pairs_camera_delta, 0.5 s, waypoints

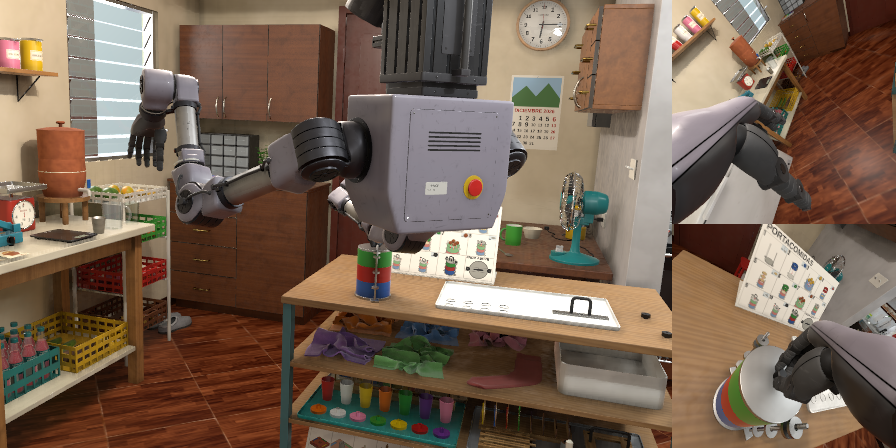R 127 59 1948, 0 98 20, 72 -14 68, 6, tips 15 36 123, 21 59 125, 5 55 125, -12 43 55, -28 40 51. L -466 -154 1558, -4 98 18, 45 18 -87, 96, tips 15 12 123, 26 -105 124, 5 -106 125, -16 -106 122, -40 -102 103. Base. Camera 1357, 4 -98 -18

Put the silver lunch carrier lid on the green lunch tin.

R: position x=+0 y=+0 z=+0 grip=+8 thumb thumb_x=+0 thumb_y=-5 thumb_z=+0 index index_x=+0 index_y=+5 index_z=+0 middle middle_x=+0 middle_y=+5 middle_z=+0 ring ring_x=+0 ring_y=+0 ring_z=+0 little little_x=+0 little_y=+0 little_z=+0 | L: position x=+0 y=+0 z=+0
